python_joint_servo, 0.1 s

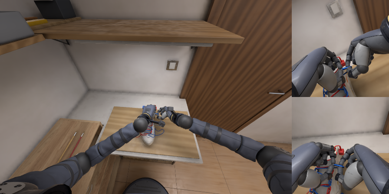R joints 44 43 -74 106 18 -36 108, 536 -38 993, 8 73 -68, 99 -15 -4, 0, tips 17 36 106, 19 53 107, 6 43 66, -10 41 60, -21 40 54. L joints 22 16 -52 107 -14 -59 61, 541 -22 1001, 38 -28 -88, -91 6 -42, 0, tips 17 -37 106, 19 -52 108, 7 -44 68, -10 -42 60, -21 -41 54. Torso joints 845. Base. Camera 132 6 1560, 71 6 -70, 8 -100 0
right.servo_j([0.771, 0.746, -1.293, 1.859, 0.318, -0.628, 1.878])
right.gripper.move(0.000)
right.move_thumb(0.017, 0.036, 0.106)
right.move_index(0.019, 0.053, 0.107)
right.move_middle(0.006, 0.043, 0.066)
right.move_ring(-0.010, 0.041, 0.060)
right.move_little(-0.021, 0.040, 0.054)
left.servo_j([0.386, 0.280, -0.906, 1.869, -0.246, -1.026, 1.070])
left.gripper.move(0.000)
left.move_thumb(0.017, -0.037, 0.106)
left.move_index(0.019, -0.052, 0.108)
left.move_middle(0.007, -0.044, 0.068)
left.move_ring(-0.010, -0.042, 0.060)
left.move_little(-0.021, -0.041, 0.054)
torso.move(0.845)
base.move(0.000, 0.000, 0.000)

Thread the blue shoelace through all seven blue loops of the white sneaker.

right.move_thumb(0.017, 0.038, 0.105)
right.move_index(0.019, 0.051, 0.106)
right.move_middle(0.006, 0.043, 0.067)
left.gripper.move(0.001)
left.move_thumb(0.017, -0.032, 0.107)
left.move_index(0.019, -0.056, 0.108)
left.move_middle(0.007, -0.044, 0.067)
left.move_little(-0.021, -0.041, 0.055)
